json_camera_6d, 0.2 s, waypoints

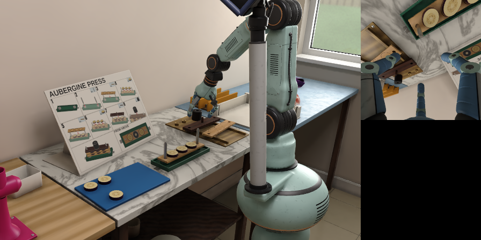R 78 -42 1677, -31 76 57, -93 -37 -1, 95, tips 0 -56 146, 48 28 147, -48 28 147. Base. Camera 721, 5 -93 -36
{"arm": {"position": [0.078, -0.042, 1.677], "rotation": [-0.207, 0.535, -0.819, -0.929, -0.369, -0.006], "gripper": 0.095, "thumb": [0.000, -0.056, 0.146], "index": [0.048, 0.028, 0.147], "middle": [-0.048, 0.028, 0.147]}, "base": [0.000, 0.000, 0.000]}

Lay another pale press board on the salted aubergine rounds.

{"arm": {"position": [0.104, -0.056, 1.716], "rotation": [-0.306, 0.531, -0.790, -0.911, -0.405, 0.081], "gripper": 0.095, "thumb": [0.000, -0.056, 0.146], "index": [0.048, 0.028, 0.147], "middle": [-0.048, 0.028, 0.147]}, "base": [0.000, 0.000, 0.000]}
